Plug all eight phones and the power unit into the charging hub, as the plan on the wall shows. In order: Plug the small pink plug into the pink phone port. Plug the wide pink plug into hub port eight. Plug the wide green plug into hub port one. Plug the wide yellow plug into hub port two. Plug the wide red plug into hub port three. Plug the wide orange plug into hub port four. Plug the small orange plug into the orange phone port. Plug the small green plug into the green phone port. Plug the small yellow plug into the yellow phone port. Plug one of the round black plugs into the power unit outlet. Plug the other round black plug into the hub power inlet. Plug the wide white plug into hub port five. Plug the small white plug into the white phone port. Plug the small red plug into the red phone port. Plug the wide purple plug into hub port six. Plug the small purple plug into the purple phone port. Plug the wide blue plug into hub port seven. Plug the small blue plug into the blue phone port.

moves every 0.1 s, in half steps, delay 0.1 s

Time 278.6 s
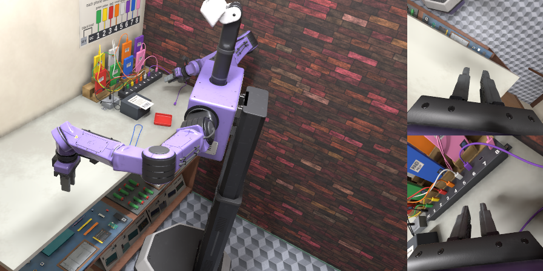C537 R497788748434570527569543558021e585691704 L429759493500600500483500402024e501686455

R540498434442530457500
R547500427437536450500
R551504421434544442500
R551510421438550438500
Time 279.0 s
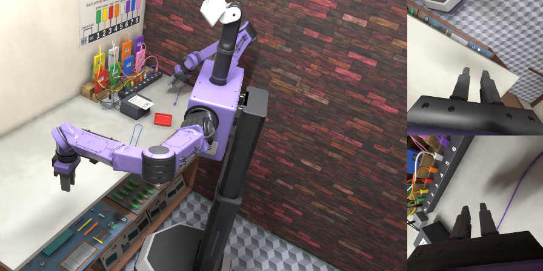C537 R504787738455589511586540533021e581680703 L429759493500600500483500402024e501686455

R549520421441556433500e442488520
R544530430450554436500e438508526
R535542444463546447500
R523544464477532464500
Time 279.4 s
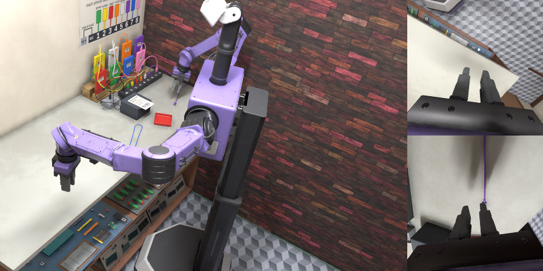C537 R511790726487599490599513498021e574677705 L428759493500600500483500402024e501686455

R514532479488518479500
R507518489
hold
hold
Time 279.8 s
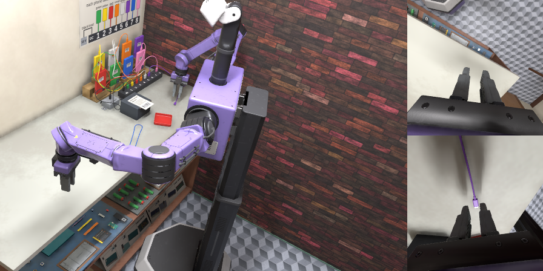C537 R513795722498599484599500487021e569681708 L428759493500600500483500402024e501686455

hold
R500522498500502500500
R500544496500506500500
R500556496
R500552498
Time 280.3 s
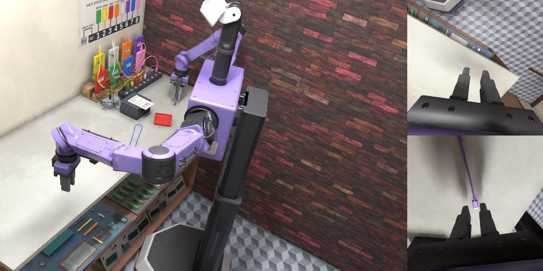C537 R513798722498599484599500486021e568683709 L428759493500600500483500402024e501686455

R500538500
R500526500
hold
hold
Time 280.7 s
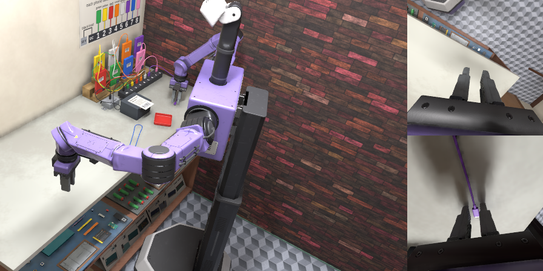C537 R513805722498599484599500484021e567688710 L428759493500600500483500402024e501686455

hold
hold
R500500500500500500479
hold
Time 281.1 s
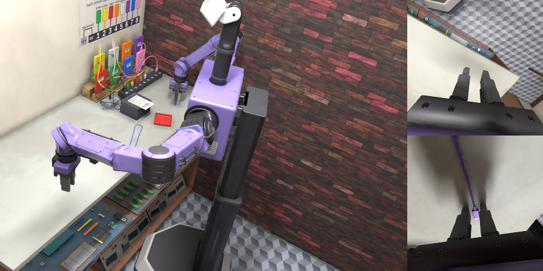C537 R513806722498599484599500484021e566689710 L428759493500600500483500402024e501686455

hold
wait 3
R496472504500500502500
R493440513504498504500e513458487
R485398528515490513500e531422471
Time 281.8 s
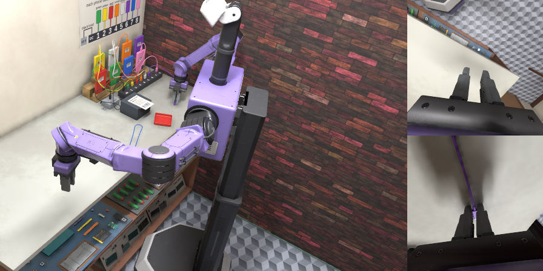C537 R513805722498599484599500484012e566688710 L428759493500600500483500402024e501686455

R478370538526482524500e542406458
R467358553539476532500e553404447
R460358566548472540500e559416442
R453368579556468541500e555434445
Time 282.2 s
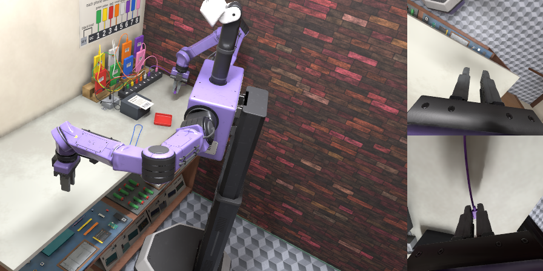C537 R510788727488599495599511492012e572675705 L428759493500600500483500402024e501686455

R448376589560464543500e550454451
R445384598564462540500e541470462
R441390602566462540500e534486473
R440394606566462538500e525498486
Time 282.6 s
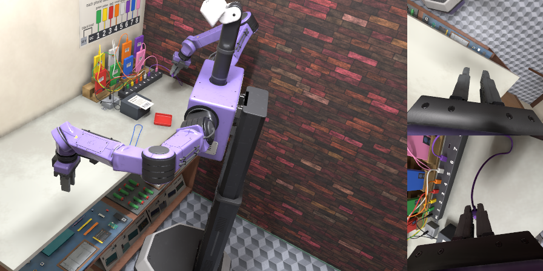C537 R502768740466592520594531516012e580667697 L429759493500600500483500402024e501686455

R438400608568460536500
R435408615567460534500
R429416617569460532500
R421428622569462530500
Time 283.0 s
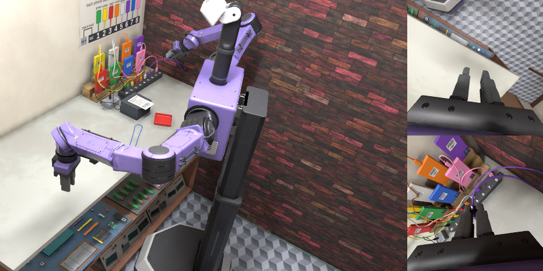C537 R493752757443571540580537548012e583668696 L428759493500600500483500402024e501686455

R415436625569464528500
R405452623567468526500
R395466622562470522500
R385484617560476518500
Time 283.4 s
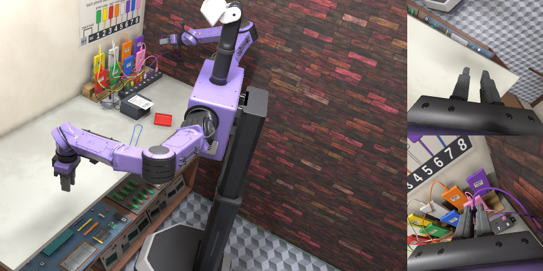C537 R480741776425545548562526574012e582682703 L429759493500600500482500402024e501686454

R378498612556480515500
R379512598545486512500
R384520585535490509500
R404526563
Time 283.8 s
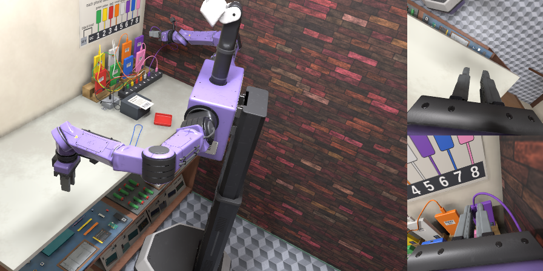C537 R462740793415523548550507586012e566699712 L428759493500600500483500402024e501686454

R428524545510498503500
R456516526
R477508512
hold
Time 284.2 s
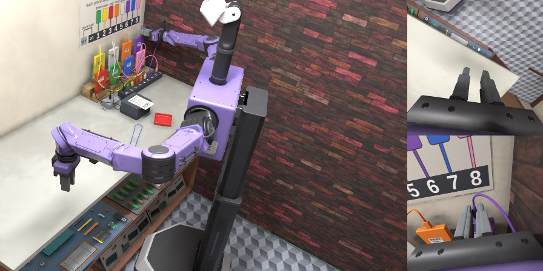C537 R449743802413516547548500588012e547710713 L428759493500600500483500402024e501686454

hold
hold
hold
R498506498
R498510498
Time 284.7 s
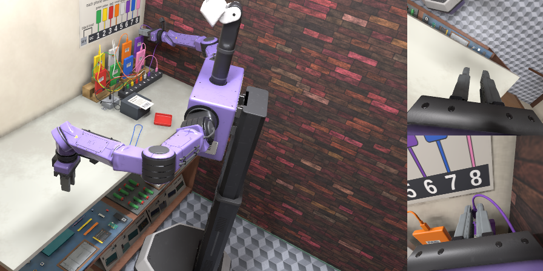C537 R448744802413516547548500588012e545711713 L428759493500600500483500402024e501686455

R500514498
R500516500
R500518500
R500518500
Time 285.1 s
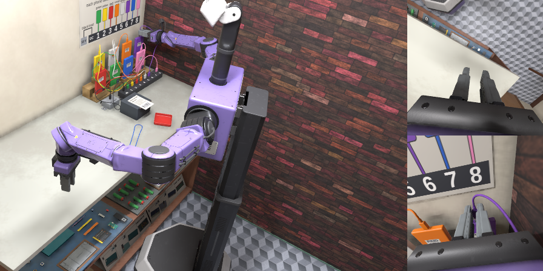C537 R448746802413516547548500588012e544711712 L428759493500600500483500402024e501686455

R500520500
R500524500
R498530500500500498500
R498532500
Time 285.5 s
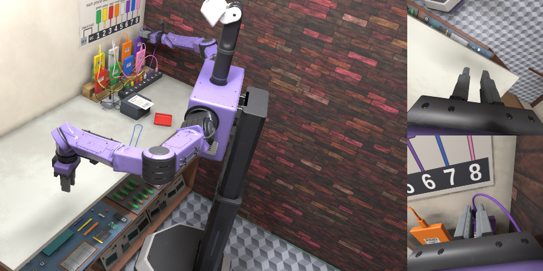C537 R448747802413515548548500588012e543713712 L429759493500600500483500402024e501686455

hold
hold
R498514502
R498506502
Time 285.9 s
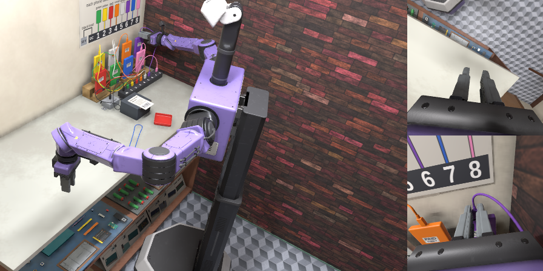C537 R448748802413513548548500588012e542714712 L429760492500600500483500402024e501686455

R496504502
hold
hold
hold
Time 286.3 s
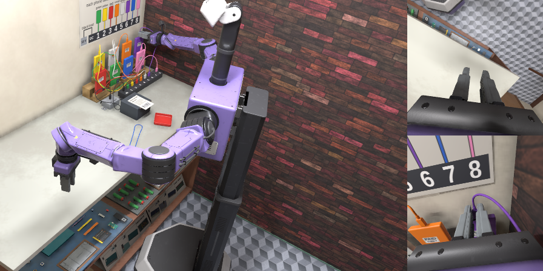C537 R448748802413515547548500588012e543713712 L429760493500600500483500402024e501686455

hold
R500504500500500498510
hold
hold
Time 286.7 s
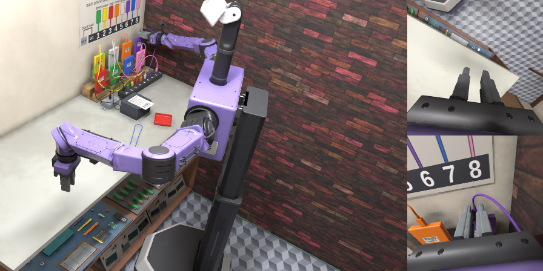C537 R448748802413516547548500588022e543713712 L429759493500600500483500402024e501686455

hold
R504498498
R515496489
R532494477
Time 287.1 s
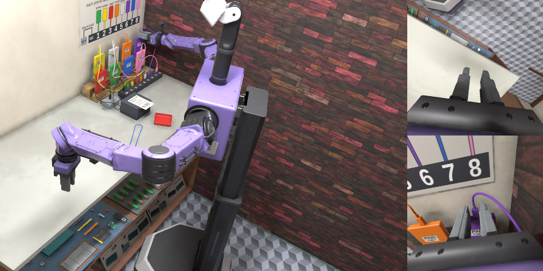C537 R448748802414516547548499588022e543713712 L428759493500600500483500402024e501686455

R548486459
R561476440500500500504
R561466422
R557460406
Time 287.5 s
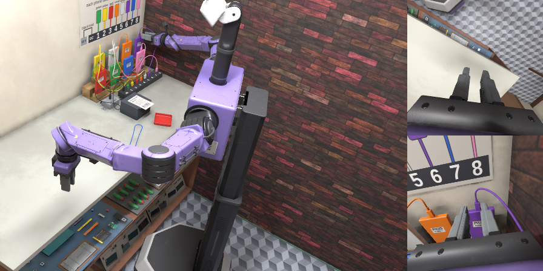C537 R455746796414516548549499587026e554707713 L428759493500600500482500402024e501686455

R548466391e596420477
R543476379498498500500e588426472
R537492364496496498500e575430469
R532504350492494497500e563436468
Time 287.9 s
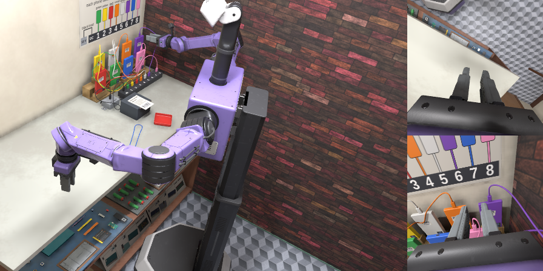C537 R463741779414516548548500588026e570695711 L428759493500600500483500402024e501686455

R525520339481488492500e555442467
R520532333469480487500e549450467
R514540332456474480500
R510542334450470477500
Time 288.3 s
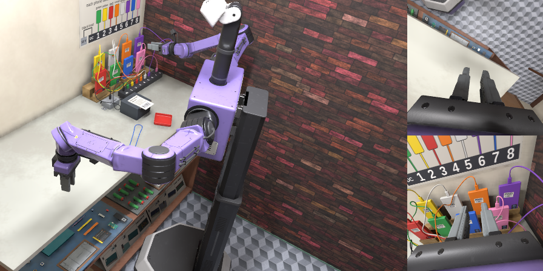C537 R467744755412525540543507590026e579685705 L429759493500600500483500402024e501686455

R506540353449472473500
R504534375453476472500
R501532381451478470500e545566490
R498534372446480465500e528554497
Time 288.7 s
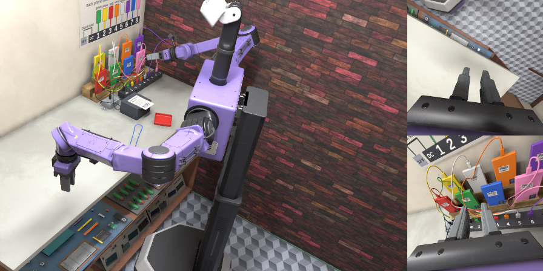C537 R469750733412545519532526591026e586683702 L428759493500600500483500402024e501686455

R496536356440482457500
R495538344437488450500
R495536340438496444500
R495536342442504439500
